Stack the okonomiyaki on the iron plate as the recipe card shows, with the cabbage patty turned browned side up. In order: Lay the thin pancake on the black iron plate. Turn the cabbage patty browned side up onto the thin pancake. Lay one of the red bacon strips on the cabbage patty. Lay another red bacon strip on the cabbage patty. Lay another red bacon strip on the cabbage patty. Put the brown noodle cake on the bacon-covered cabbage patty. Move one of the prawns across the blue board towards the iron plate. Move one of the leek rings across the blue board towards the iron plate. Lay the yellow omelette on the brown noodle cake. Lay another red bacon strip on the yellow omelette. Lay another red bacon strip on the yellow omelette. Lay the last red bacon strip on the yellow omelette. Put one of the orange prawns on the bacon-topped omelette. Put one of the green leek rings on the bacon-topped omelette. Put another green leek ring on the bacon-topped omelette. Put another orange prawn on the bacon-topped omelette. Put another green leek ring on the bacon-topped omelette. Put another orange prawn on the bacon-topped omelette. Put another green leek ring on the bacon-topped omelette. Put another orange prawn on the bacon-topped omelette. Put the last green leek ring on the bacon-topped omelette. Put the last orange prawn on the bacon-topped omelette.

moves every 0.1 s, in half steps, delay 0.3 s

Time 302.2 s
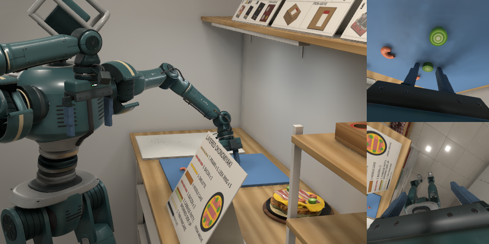C515 R443585537500600501439501421110e382542493 L552677711523590464585499552042e481580720

hold
L499500502500500500496
hold
L500500500500500500496
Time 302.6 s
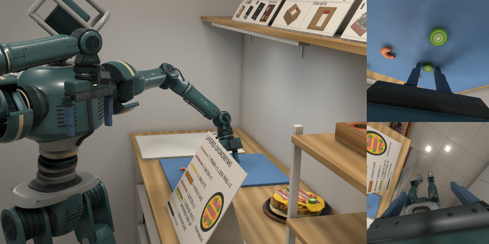C515 R443585537500600501439501421110e382542493 L552677711523590464585499552034e481580720

hold
L500500500500500500496
hold
hold
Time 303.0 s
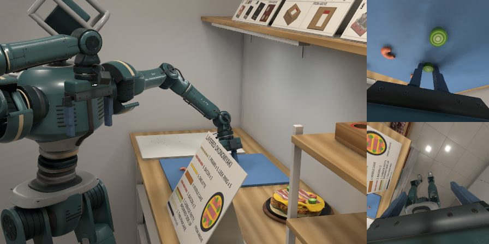C515 R443585537500600501439501421110e382542493 L552677711523590464585500552026e481580720

L500500500500500500496
hold
L500500500500500500505
hold
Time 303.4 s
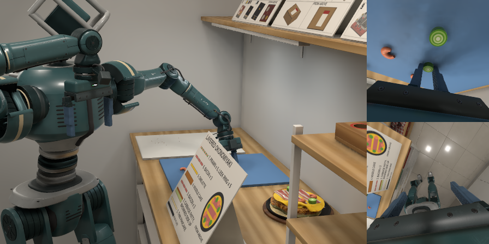C515 R443585537500600501439501421110e382542493 L551677711523590464585500552024e481580720

hold
hold
hold
hold
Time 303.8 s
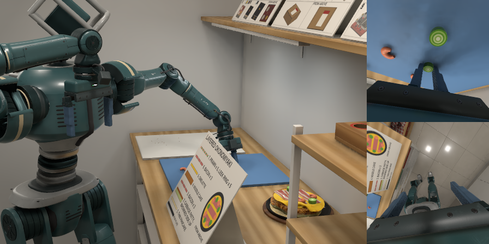C515 R443585537500600501439501421110e382542493 L551677711523590464585500552024e481580720

L501474498
L501448496
L505434489e470484512
L518432474
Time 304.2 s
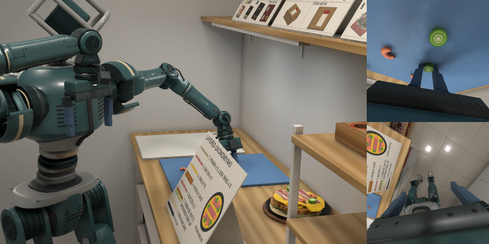C515 R443585537500600501439501421110e382542493 L552675711523590464585499552024e480580721

L539452444499500498500
L555478416499500496500
L566492400500502494500
L568496399
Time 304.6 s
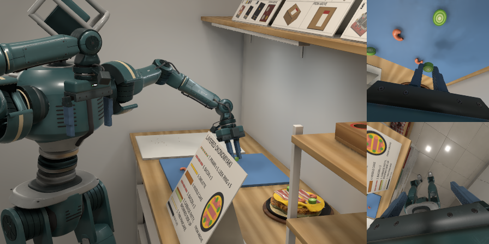C515 R443585537500600501439501421110e382542493 L556661705523590464585499552024e477576722

L566496398499500496500
L568496401498500493500
L567496403498500493500
L566496400500500494500
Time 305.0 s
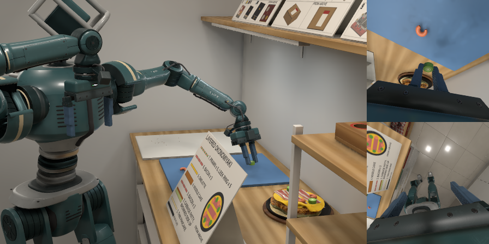C515 R443585537500600501439501421110e382542493 L571660682526589464586496552024e490578715

L566496400500500494500
L566496400500500494500
L565496402500500494500e559514425
L565496402500500494500e558510414
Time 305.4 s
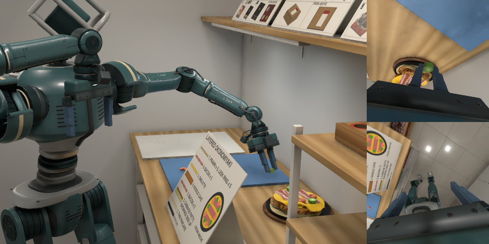C515 R443585537500600501439501421110e382542493 L585659660530588463585493551024e503583704

L567494403500500494500
L561500409499500496500
L547514430499500496500
L529530456
